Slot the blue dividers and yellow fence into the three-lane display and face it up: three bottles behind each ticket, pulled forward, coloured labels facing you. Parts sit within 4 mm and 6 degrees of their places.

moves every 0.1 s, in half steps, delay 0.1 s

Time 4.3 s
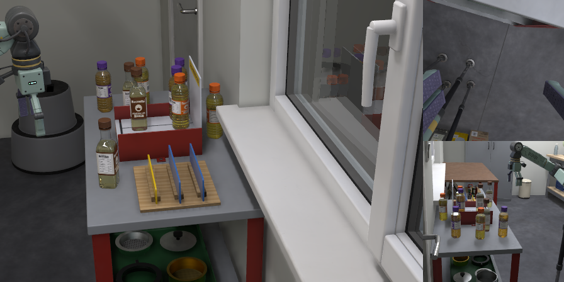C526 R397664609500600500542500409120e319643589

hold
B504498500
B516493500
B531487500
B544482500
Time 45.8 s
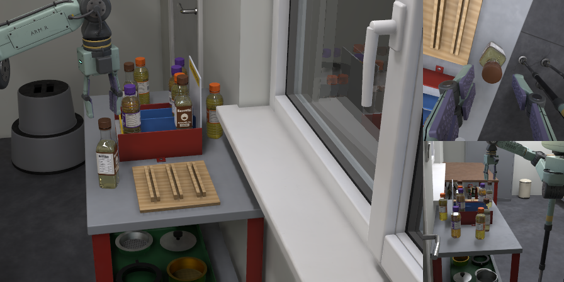C526 R438654612500600500412500453050e354623595

R502528501e486484504
R500542500e485494502
R500548500500500500489e493512496
R500540500e495516494
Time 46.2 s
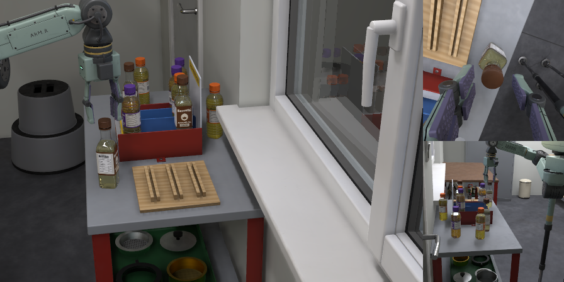C526 R438659612500600499412500453050e352622596

R500524500500500500469
R498512499
R500504500
hold
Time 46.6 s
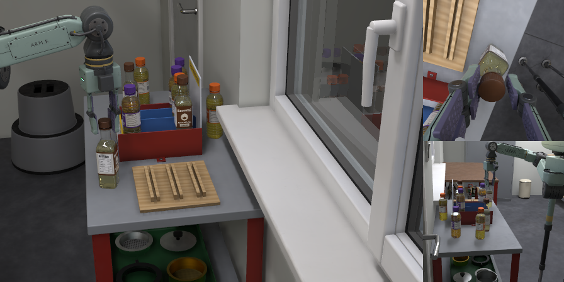C526 R438665612500600499412499453030e351624595

hold
hold
hold
R500496500
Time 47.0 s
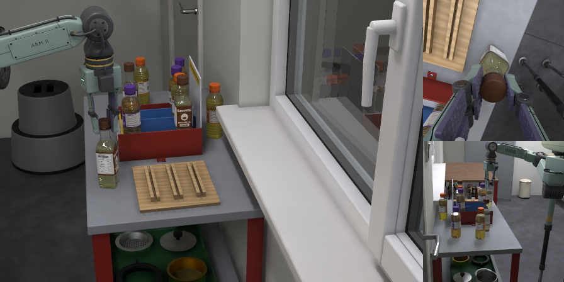C526 R438665612500600500412499453027e352624595

R499490502501498498500
R498478508501484498500
R495466517500466500500
R494454534499438502500e514494502
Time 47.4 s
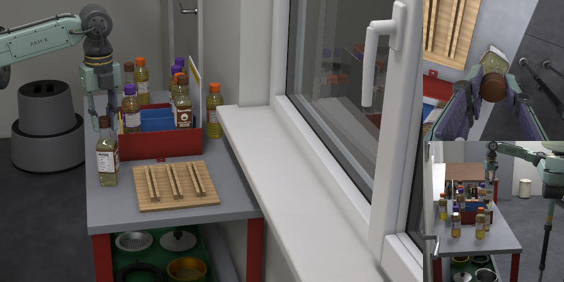C526 R437663612500600500414500449027e351624595

R492446550500414500500e517488505
R487442567500396500500e511472512
R483442578500390500500e519476512
R483444587499386502500e528480510
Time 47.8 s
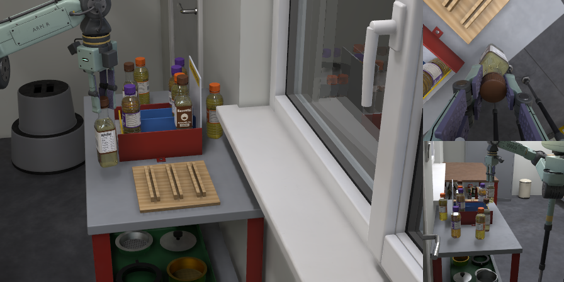C526 R436653622501600500453500411027e354621596

R482450589501388502500e539488509
R484456591501386502500e541488510
R488468590502386501500e547494510
R494478592500384500500e552492513
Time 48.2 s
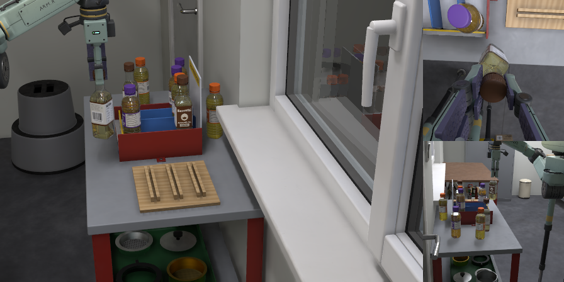C526 R432642640500600500532500405027e361618598

R500488592500386500500e558492517
R511494583500388500500e563494521
R524498576502384501500e568496524
R539500559502384501500e571500527
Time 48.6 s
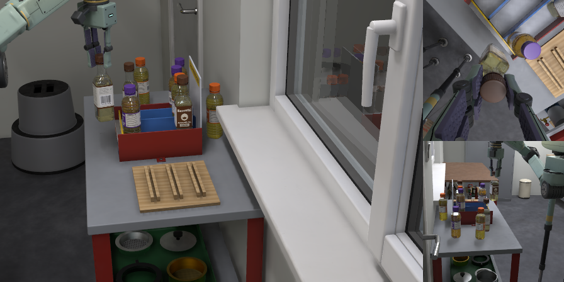C526 R432639658500600499591499458027e372616602

R549500546500388500500e569504529
R556500531500390500500e557500527
R553500518500398500500e543500523
R541498508501422498500e529502515
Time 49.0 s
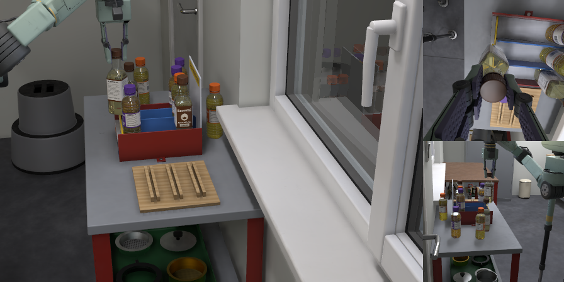C526 R441639668499600500593501536027e386616608

R527498502501448498500e512498508
R513498500501472498500e501494502
hold
hold
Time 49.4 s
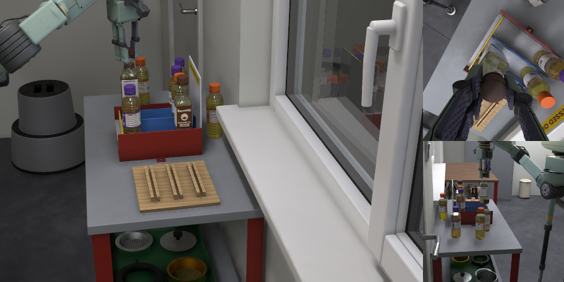C526 R447639669500600500570500571027e390616610

hold
R498512499
R498526499
R496546499
